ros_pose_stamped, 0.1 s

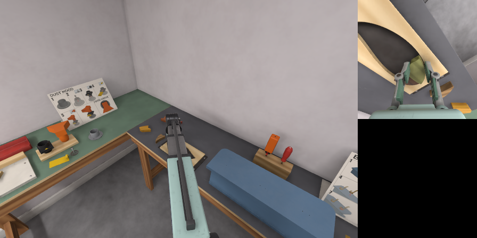R 521 -439 40, 0 0 -100, 65 76 0, 35. Base. Camera 11 103 822, 52 -61 -60, -76 -65 0
pose: {position: {x: 0.5214, y: -0.4386, z: 0.0400}, orientation: {x: 0.348, y: 0.938, z: 0.000, w: 0.000}}
gripper: {position: 0.0347}
base: {forward: 0.0000, left: 0.0000, turn_left: 0.000}

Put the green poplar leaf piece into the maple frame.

pose: {position: {x: 0.5242, y: -0.4381, z: 0.0355}, orientation: {x: 0.368, y: 0.930, z: 0.000, w: 0.000}}
gripper: {position: 0.0229}
base: {forward: -0.0001, left: 0.0000, turn_left: 0.000}
